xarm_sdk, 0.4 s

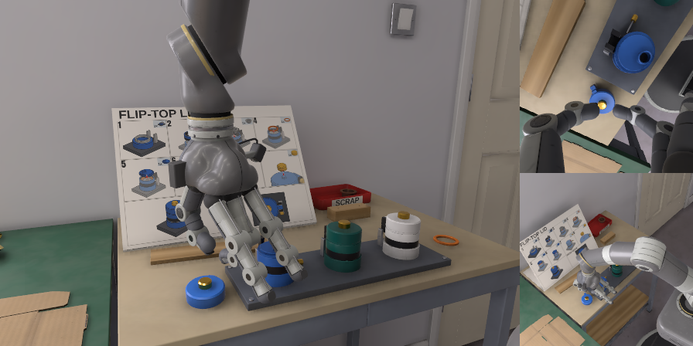R 544 125 68, 6 -4 -100, -96 -26 -4, 20, tips 0 -23 158, 30 125 157, 0 20 161, -30 124 157. Base. Camera 93 319 303, 84 -50 -22, -51 -86 0
arm.set_servo_cartesian([544.0, 125.1, 68.4, -177.5, -3.2, -74.8])
arm.set_gripper_position(109)
arm.move_thumb(0.0, -22.7, 158.4)
arm.move_index(30.3, 124.5, 157.2)
arm.move_middle(0.0, 20.2, 160.6)
arm.move_ring(-30.3, 124.4, 157.1)
base.move(0.0, 0.0, 0.0)

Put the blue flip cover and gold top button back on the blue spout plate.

arm.set_servo_cartesian([549.3, 143.7, 48.3, -176.7, -3.8, -79.7])
arm.set_gripper_position(105)
arm.move_thumb(0.0, -21.7, 157.4)
arm.move_index(30.3, 124.0, 157.9)
arm.move_middle(0.0, 19.5, 160.6)
arm.move_ring(-30.3, 124.1, 157.5)
base.move(0.1, 0.0, 0.0)
